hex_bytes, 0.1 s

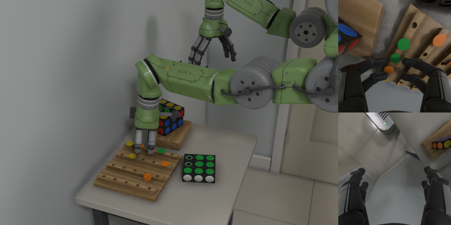R 132 552 1240, 0 100 0, -88 0 -48, 126, tips 18 -74 147, 18 74 147, -18 74 147, -18 -74 147. L -91 707 966, -14 99 -1, 4 0 -100, 28, tips 18 22 131, 18 -22 131, -18 -22 131, -18 22 130. Base. Camera 1518, -1 52 86, 100 2 0

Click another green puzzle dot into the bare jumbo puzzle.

800800800800800800000800800800800800800800800800800800800800800800800800800D93800800800800800800800800800800800800800800800
